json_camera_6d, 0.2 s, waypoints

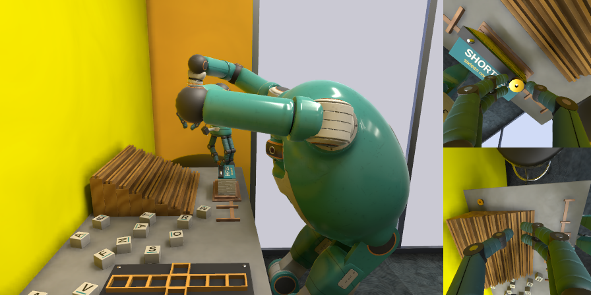R -127 -88 1220, -16 96 24, 99 15 5, 11, tips 0 -15 145, 12 13 146, -12 14 146. L -4 44 1110, 1 97 23, -68 -17 71, 29, tips 0 23 145, 12 -23 146, -12 -23 147. Base. Camera 414, -1 -97 -24
{"right": {"position": [-0.127, -0.088, 1.220], "rotation": [-0.007, -0.246, 0.969, 0.987, 0.152, 0.046], "gripper": 0.011, "thumb": [0.000, -0.015, 0.145], "index": [0.012, 0.013, 0.146], "middle": [-0.012, 0.014, 0.146]}, "left": {"position": [-0.004, 0.044, 1.110], "rotation": [-0.734, 0.164, -0.659, -0.679, -0.165, 0.715], "gripper": 0.029, "thumb": [0.000, 0.023, 0.145], "index": [0.012, -0.023, 0.146], "middle": [-0.012, -0.023, 0.147]}, "base": [0.000, 0.000, 0.000]}

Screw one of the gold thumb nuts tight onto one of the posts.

{"right": {"position": [-0.127, -0.088, 1.221], "rotation": [-0.007, -0.246, 0.969, 0.987, 0.152, 0.046], "gripper": 0.011, "thumb": [0.000, -0.014, 0.145], "index": [0.012, 0.013, 0.146], "middle": [-0.012, 0.014, 0.146]}, "left": {"position": [-0.004, 0.045, 1.108], "rotation": [0.049, 0.232, -0.971, -0.999, 0.023, -0.045], "gripper": 0.029, "thumb": [0.000, 0.023, 0.145], "index": [0.012, -0.022, 0.146], "middle": [-0.012, -0.023, 0.147]}, "base": [0.000, 0.000, 0.000]}
